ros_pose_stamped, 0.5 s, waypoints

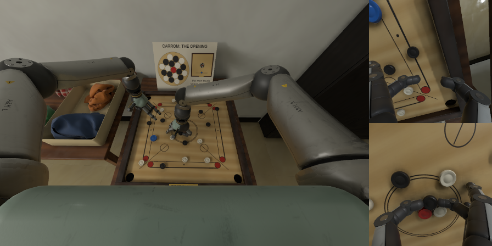R 480 26 8, 2 7 -100, 35 93 8, 24, tips 0 -22 129, 23 78 145, 0 20 130, -23 78 145. L 610 257 58, 0 1 -100, 43 90 1, 37, tips 0 28 129, 23 -100 131, 0 -26 131, -23 -103 129. Base. Head 0 57. Camera 126 1 677, 54 0 -84, 0 -100 0
right_pose: {position: {x: 0.4801, y: 0.0262, z: 0.0075}, orientation: {x: 0.179, y: 0.983, z: 0.038, w: 0.005}}
right_gripper: {position: 0.0243}
right_thumb: {thumb_x: 0.0000, thumb_y: -0.0224, thumb_z: 0.1292}
right_index: {index_x: 0.0230, index_y: 0.0783, index_z: 0.1452}
right_middle: {middle_x: 0.0000, middle_y: 0.0196, middle_z: 0.1304}
right_ring: {ring_x: -0.0230, ring_y: 0.0782, ring_z: 0.1445}
left_pose: {position: {x: 0.6100, y: 0.2566, z: 0.0578}, orientation: {x: 0.219, y: 0.976, z: 0.004, w: 0.001}}
left_gripper: {position: 0.0368}
left_thumb: {thumb_x: 0.0000, thumb_y: 0.0280, thumb_z: 0.1286}
left_index: {index_x: 0.0230, index_y: -0.1004, index_z: 0.1312}
left_middle: {middle_x: 0.0000, middle_y: -0.0265, middle_z: 0.1305}
left_ring: {ring_x: -0.0230, ring_y: -0.1027, ring_z: 0.1292}
base: {forward: 0.0000, left: 0.0000, turn_left: 0.000}
head: {pan: 0.000, tilt: 0.995}

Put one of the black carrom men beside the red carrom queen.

right_pose: {position: {x: 0.4802, y: 0.0256, z: 0.0076}, orientation: {x: 0.179, y: 0.983, z: 0.037, w: 0.006}}
right_gripper: {position: 0.0319}
right_thumb: {thumb_x: 0.0000, thumb_y: -0.0272, thumb_z: 0.1291}
right_index: {index_x: 0.0230, index_y: 0.0779, index_z: 0.1454}
right_middle: {middle_x: 0.0000, middle_y: 0.0242, middle_z: 0.1298}
right_ring: {ring_x: -0.0230, ring_y: 0.0795, ring_z: 0.1446}
left_pose: {position: {x: 0.6099, y: 0.2567, z: 0.0579}, orientation: {x: 0.219, y: 0.976, z: 0.004, w: 0.001}}
left_thumb: {thumb_x: 0.0000, thumb_y: 0.0279, thumb_z: 0.1286}
left_index: {index_x: 0.0230, index_y: -0.1032, index_z: 0.1284}
left_middle: {middle_x: 0.0000, middle_y: -0.0264, middle_z: 0.1304}
left_ring: {ring_x: -0.0230, ring_y: -0.1029, ring_z: 0.1291}
base: {forward: 0.0000, left: 0.0001, turn_left: 0.000}
